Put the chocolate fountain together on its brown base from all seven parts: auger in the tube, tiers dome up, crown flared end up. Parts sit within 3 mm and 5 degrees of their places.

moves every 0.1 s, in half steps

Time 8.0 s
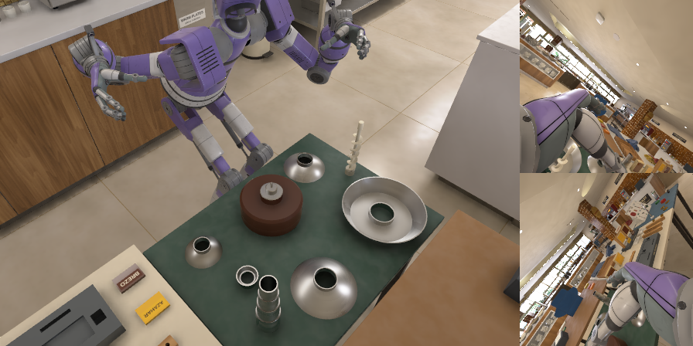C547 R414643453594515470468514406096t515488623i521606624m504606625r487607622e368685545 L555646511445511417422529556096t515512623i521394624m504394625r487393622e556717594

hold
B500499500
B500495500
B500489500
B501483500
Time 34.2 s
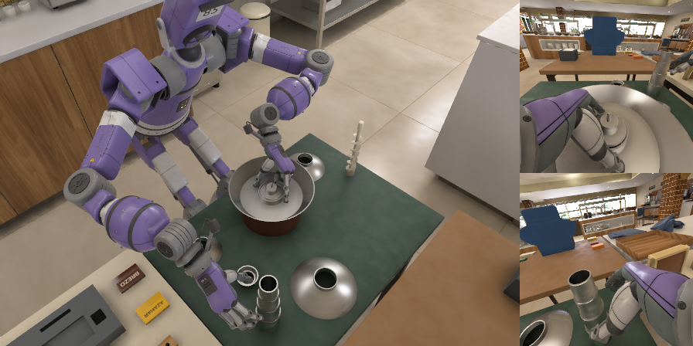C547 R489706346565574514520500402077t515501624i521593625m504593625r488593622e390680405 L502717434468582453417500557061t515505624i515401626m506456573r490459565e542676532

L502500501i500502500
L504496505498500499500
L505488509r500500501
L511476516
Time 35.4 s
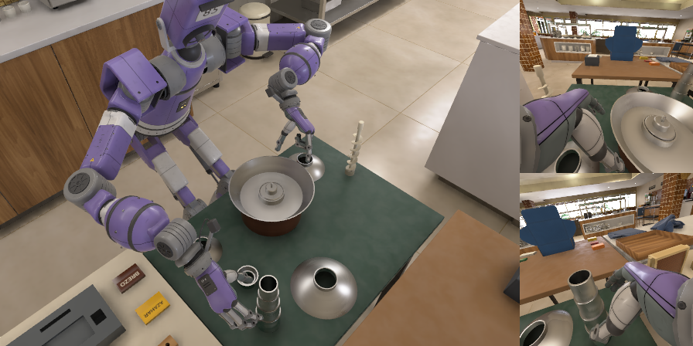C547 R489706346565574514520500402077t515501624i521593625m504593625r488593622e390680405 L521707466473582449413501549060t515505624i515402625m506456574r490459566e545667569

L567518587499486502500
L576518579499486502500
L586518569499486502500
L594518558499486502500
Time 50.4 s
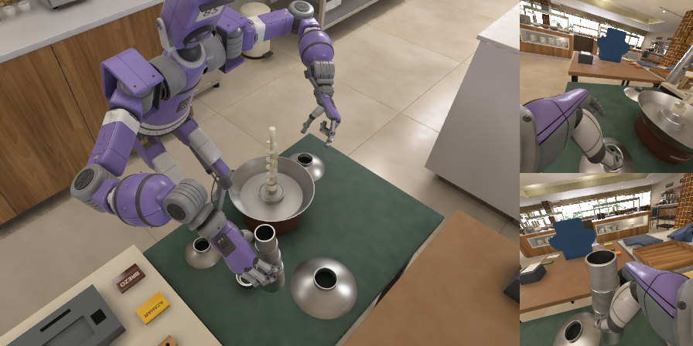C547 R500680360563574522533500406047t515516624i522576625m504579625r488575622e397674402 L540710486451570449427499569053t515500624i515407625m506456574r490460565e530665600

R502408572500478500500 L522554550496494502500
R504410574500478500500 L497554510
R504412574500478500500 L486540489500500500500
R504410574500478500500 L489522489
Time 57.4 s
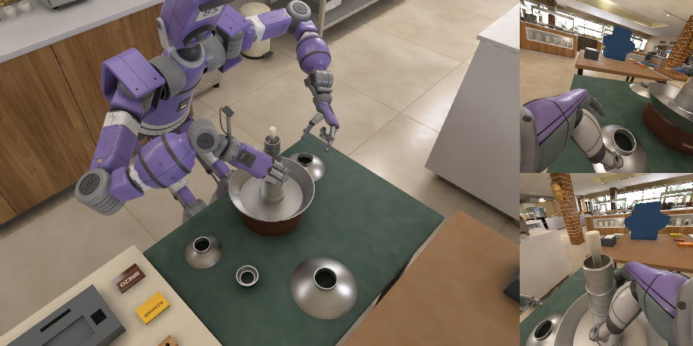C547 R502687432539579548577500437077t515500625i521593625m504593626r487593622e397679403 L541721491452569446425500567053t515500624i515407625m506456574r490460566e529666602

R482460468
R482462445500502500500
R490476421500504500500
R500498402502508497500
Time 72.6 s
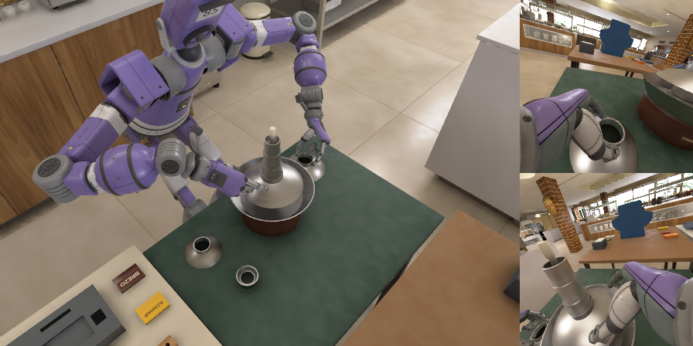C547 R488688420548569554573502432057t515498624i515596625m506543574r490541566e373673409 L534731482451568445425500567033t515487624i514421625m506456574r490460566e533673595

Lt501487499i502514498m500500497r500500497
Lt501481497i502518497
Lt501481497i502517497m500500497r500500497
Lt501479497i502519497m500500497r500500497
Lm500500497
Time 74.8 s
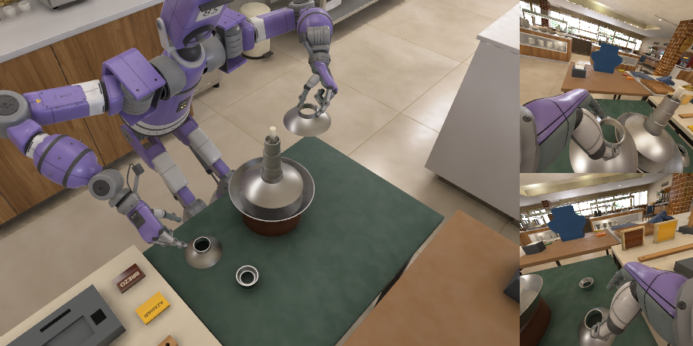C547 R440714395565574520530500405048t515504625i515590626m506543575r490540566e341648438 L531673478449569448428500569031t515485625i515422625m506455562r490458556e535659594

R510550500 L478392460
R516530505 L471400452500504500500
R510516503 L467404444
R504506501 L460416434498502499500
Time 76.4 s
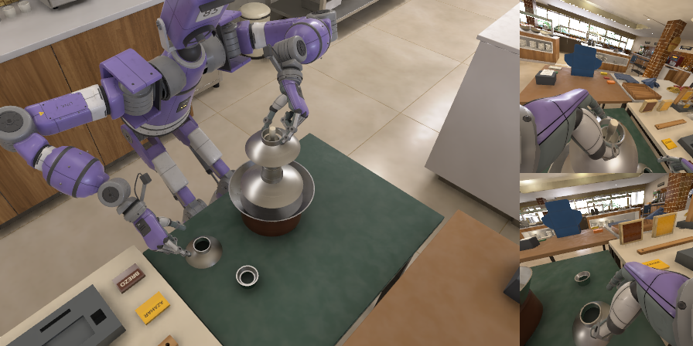C547 R442721395564575519528500404048t515504625i515590626m506543575r490540566e341656435 L504662435446568451433500574031t515485625i515422625m506455562r490458556e545646544

L500534500
L500522500
L500512500
L502504501
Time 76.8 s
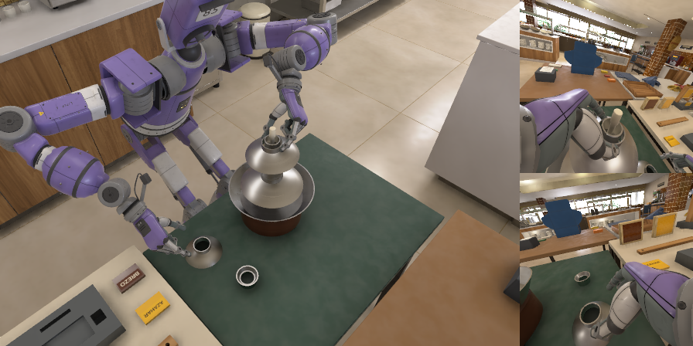C547 R442721395564575519528500404048t515504625i515590626m506543575r490540566e341656435 L504667435446568451433500574031t515485625i515422625m506455562r490458556e545649544

hold
hold
hold
L500502500
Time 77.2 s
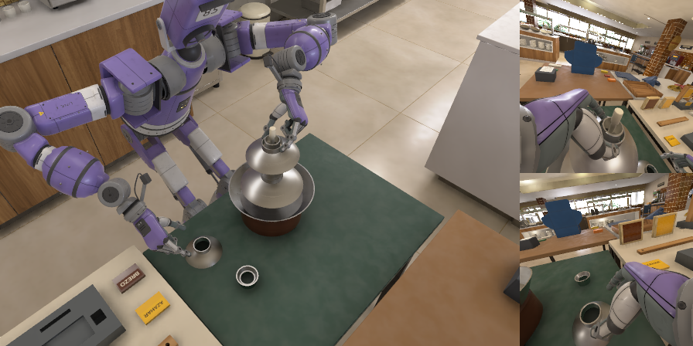C547 R442721395564575519528500404048t515504625i515590626m506543575r490540566e341656435 L504667435446568451433500574031t515485625i515422625m506455562r490458556e545649544

L500506500500500503500
L500512500499500504500
L503514500499500504500
L502516501
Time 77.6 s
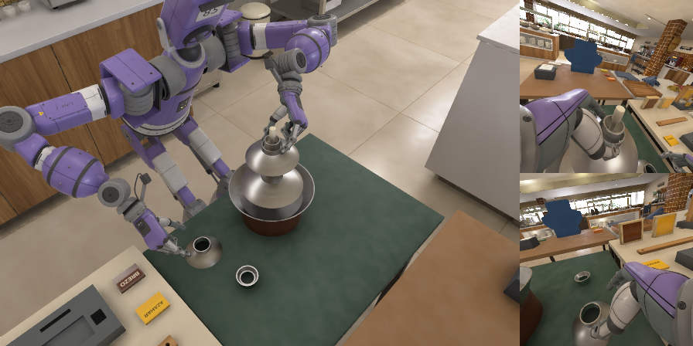C547 R442721395564575519528500404048t515504625i515590626m506543575r490540566e341656435 L504669435445567450433499574031t515485625i515422625m506455562r490458556e545651545

L500516500
L500520500
L500528500
L500538500
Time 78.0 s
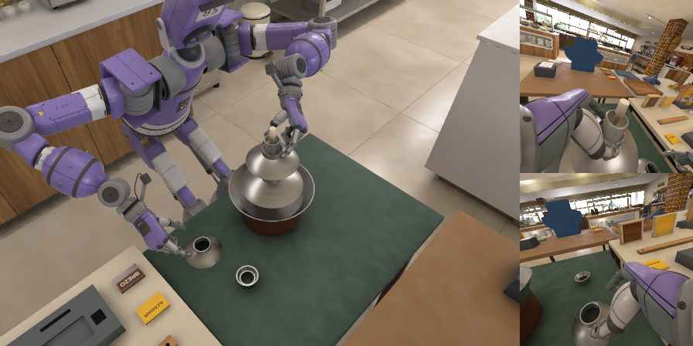C547 R442721395564575519528500404048t515504625i515590626m506543575r490540566e341656435 L505674435444567450433499574031t515485625i515422625m506455562r490458556e546653545

L499544502
L500538500
L500528500
L500516500
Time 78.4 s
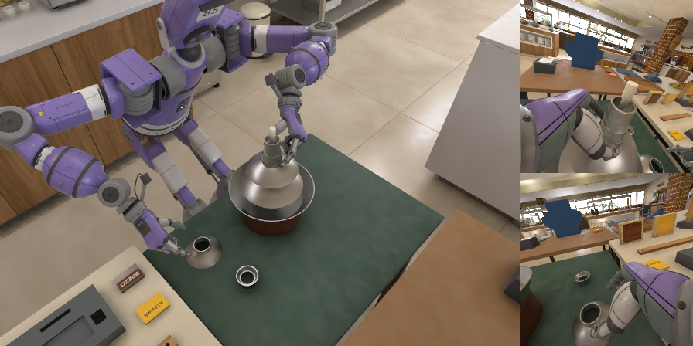C547 R442721395564575519528500404048t515504625i515590626m506543575r490540566e341656435 L505682435445567450433499574031t515485625i515422625m506455562r490458556e546658545

L500508500
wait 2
R500500500
hold
Lt501485498i501515498r500499500
R502502501 Lt500495500i500505500r500499500
R504506501 Lt500501500i500499500r500501500
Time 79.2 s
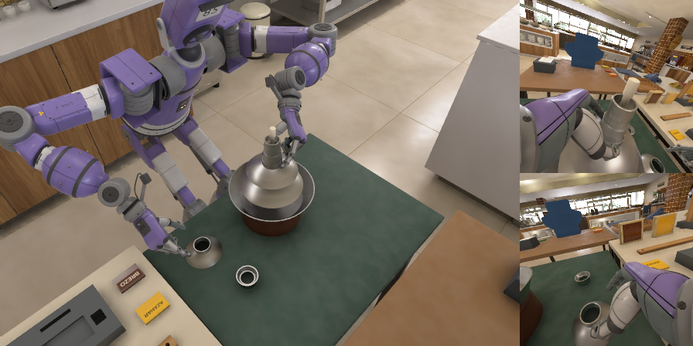C547 R442721395564575519528500404048t515504625i515590626m506543575r490540566e341656435 L505682435445567450433499574032t515486625i515422625m506455562r490457556e546659545

R512514504 Lt500501500i500499500r500501500
R521524506 Lt500501500i500498500
R527530508 L502498501t500502500i500498500
R529534508 L505494504t500505500i500495500m500501502r500500502
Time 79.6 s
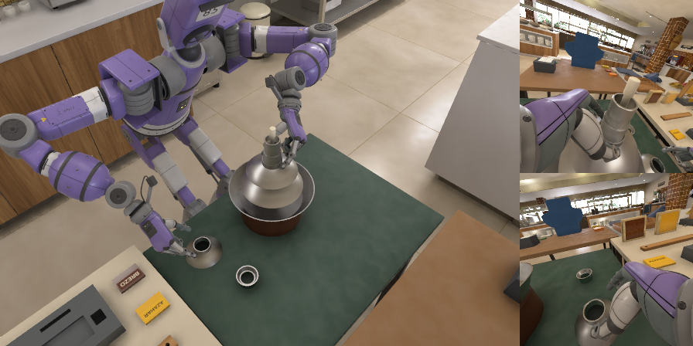C547 R446726396564575519529500404048t515504625i515590626m506543575r490540566e343660432 L505683435444567450433499574035t515488625i515419625m506455562r490458556e546659545

R527530508 L510486510t500510500i500490500m500501506r500501505
R522526507 L519478517t500511500i500489500m500502507r500501505e500478526
R515518507 L534466529m500501507r500501506
R509512505 L543460536m500500505r500501505
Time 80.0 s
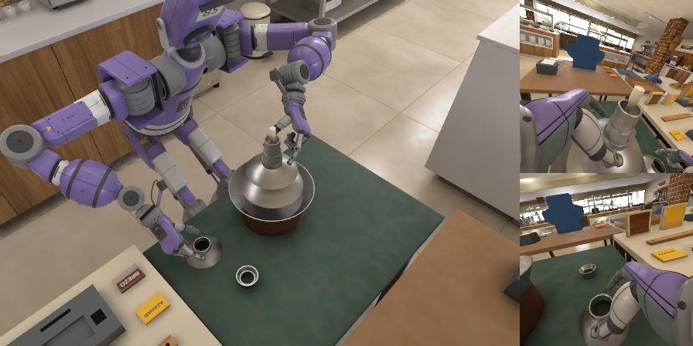C547 R451731398564575519528500404048t515504625i515590626m506543575r490540566e347664427 L509678438445567450433499574051t515499625i515408626m506457570r490459562e546655550

R506508502 L549464538502496497500m500499504
R504506501 L549474535506492492500r500500502
L536486523508492493500
L519496512
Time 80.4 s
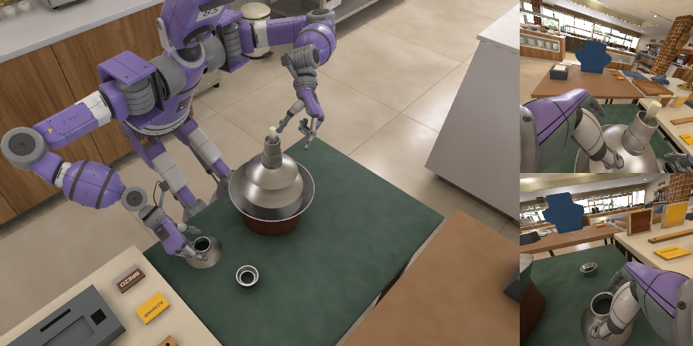C547 R452732398564575519529500404048t515504625i515590626m506543575r490540566e348664426 L518673445449570450430499571053t515500625i515407626m506456574r490460566e546652558

L508500503501498498500t500499500
hold
hold
hold
Rt500504500i500495500
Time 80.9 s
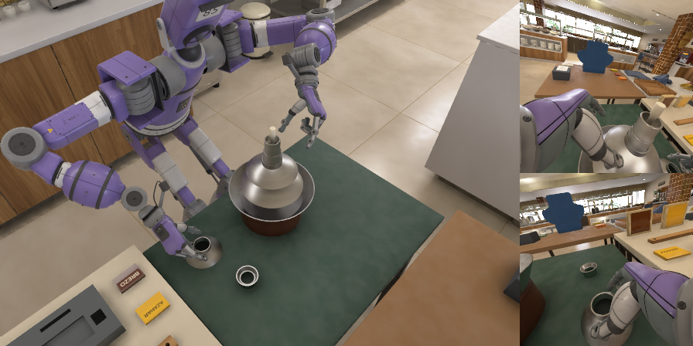C547 R452732398564575519528500404048t515504625i515590626m506543575r490540566e348664426 L519673445450571450429499570053t515500625i515407626m506456574r490460566e546652559

Rt500510500i500490500
Rt500511500i500489500
Rt500510500i500489500
Rt500509500i500488500
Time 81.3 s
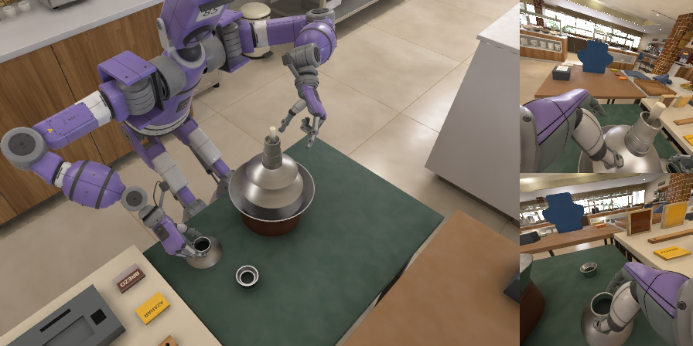C547 R452732398564575519528500404029t515516625i515577626m506543575r490540566e348664426 L519673445450571450429499570053t515500625i515407626m506456574r490460566e546652559

Rt500509500i500487500
Rt500501499i500496499m500500499r500501500
R502502501t501510498i501489497m500500497r500501498
Rt502518496i503483495r500500497
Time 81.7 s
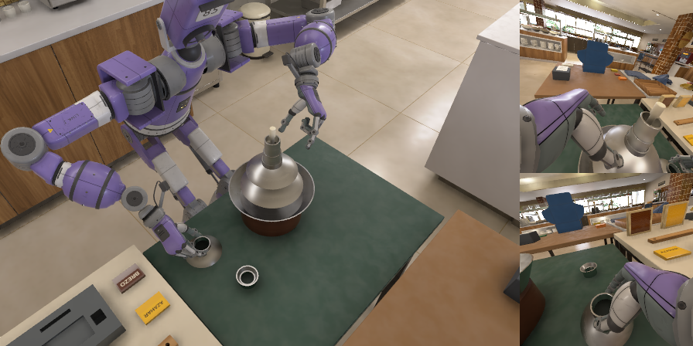C547 R452732398564575519528500404028t515515624i515574625m506543572r490541565e348664426 L519673445450571450429499570053t515500625i515407626m506456574r490460566e546652559

Rt502520497i503482496m500500497r500500497
Rt501522496i502480496m500500497r500500497
Ri502480495m500500497r500500497
Rm500500497r500500497
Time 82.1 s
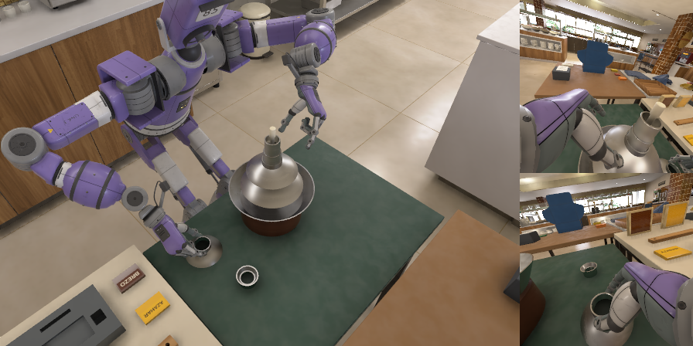C547 R452732398564575519528500404027t515516624i515573625m506543568r490540560e348665426 L519673445450571450429499570053t515500625i515407626m506456574r490460566e546652559

Rm500500497r500501497
hold
R500498500m500500497r500501497 L506500505501498498500
R500494500 L519502512504494495500
R500486500 L538506519508492493500
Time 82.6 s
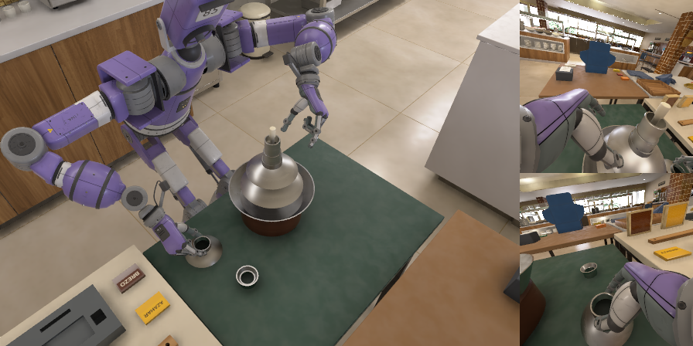C547 R452732398564575519528500404027t515516624i516573625m506543565r490542557e348664426 L521673447453573450427500568053t515500625i515407626m506456574r490460566e546652560

R500474500m500501498r500501499 L553516526509490492500
R500452500 L552520525507490491500
R500430500 L537516518
R498410499500496500500 L517508508
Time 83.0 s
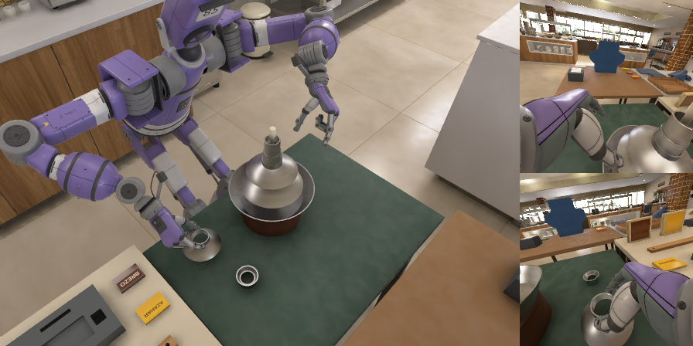C547 R452721398564575519529500404028t514516624i516573625m506544563r490543556e346661429 L531676451459577451424500565053t515500625i515407626m506456574r490460566e545653564

R501394498500492500500e480468525 L508504503
R504388501501488498500
R509384502500484497500
R514386505500482500500
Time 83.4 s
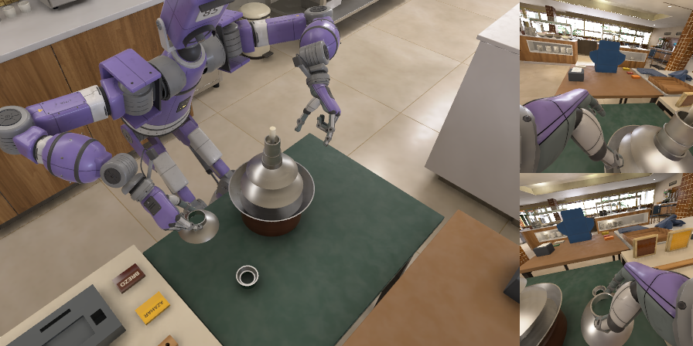C547 R453698398562575525537500407028t514516624i516573625m506544563r490543556e343655433 L531677451459577451424500565053t515500625i515407626m506456574r490460566e545653565

R518384509500480500500e505494494
R523386513501480498500e512510481 Le503492500
R529386518501480498500t503521496m500501500
R536392523501480498500
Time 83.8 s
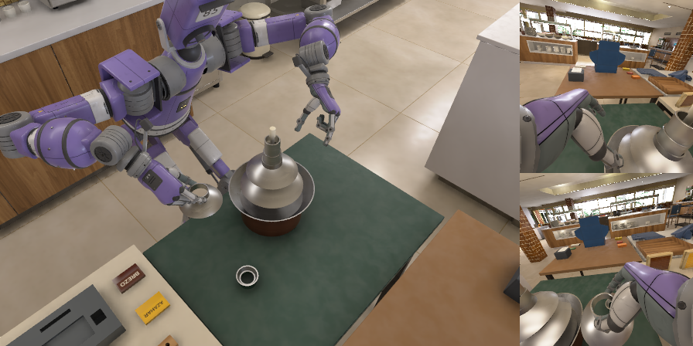C547 R457674401558575533549500413028t515516624i516573625m506545563r490543556e346655429 L531677451459577451424500565053t515500625i515407626m506456574r490460566e545652565

R542396527501480498500 L500500500
R551402532500482500500
R557408537500482500500
R567416541500482500500
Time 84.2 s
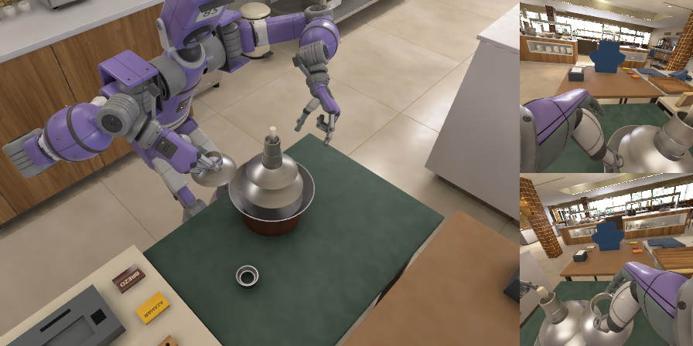C547 R468654409553575541561500421028t516516624i516573625m506545563r490543556e360657416 L531677451459577451424500565053t515500625i515407626m506456574r490460566e545652565

R571422545501482498500e611496435 Le501500498
R578434550501482498500e614486447 Le501500498
R584446555498480499500e617480457 Le501500498
R593466559500482500500e617482467
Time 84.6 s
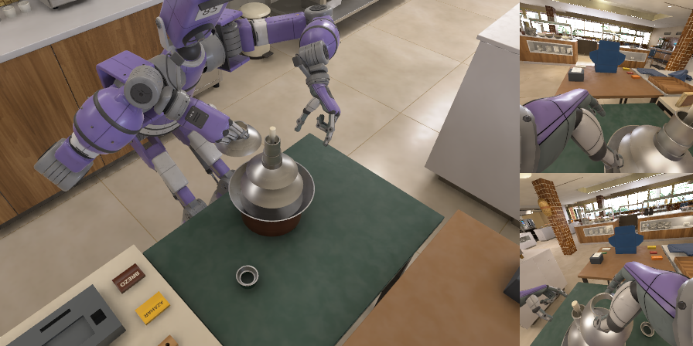C547 R484642420547575547571500430028t516516624i516573625m506545563r490543556e383655404 L531677451459577451424500565053t515500625i515407626m506456574r490460566e545652565

R596486562500484500500e608484478
R586516556501486498500
R569550548500490497500
R548570532500494497500
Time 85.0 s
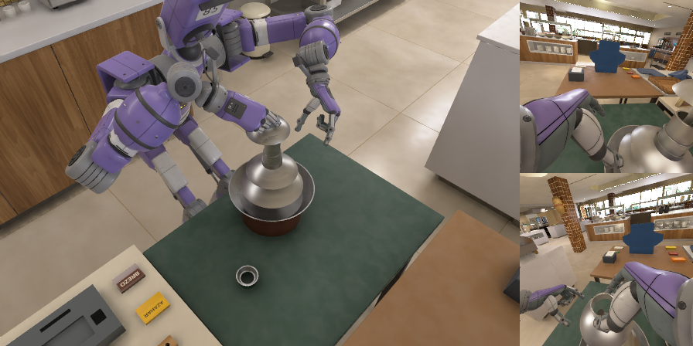C547 R500647431543575551577500436028t516516624i516573625m506545563r490543556e402655401 L531677451459577451424500565053t515500625i515407626m506456574r490460566e545652565

R523572516
R506556505
R500532500500500500500
R500514500
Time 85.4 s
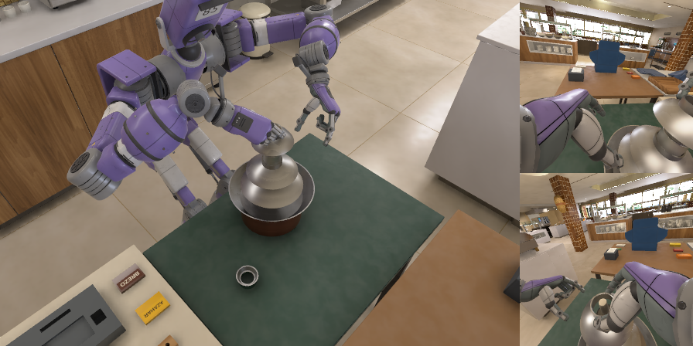C547 R502657432543574552577500437028t516516624i516573625m506545563r490543556e401660401 L531677451459577451424500565053t515500625i515407626m506456574r490460566e545652565

hold
hold
hold
R498502499
R500506500499500502500
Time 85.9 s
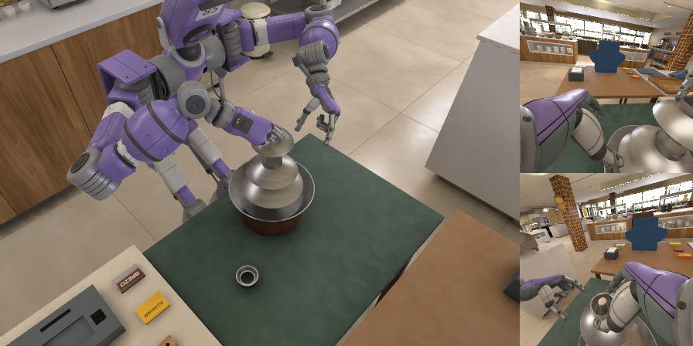C547 R502657432543574552577500437028t516516624i516573625m506545563r490543556e401660401 L531677451459577451424500565053t515500625i515407626m506456574r490460566e545652565

R500510500
R500514500498500503500
R498516499
R500516500
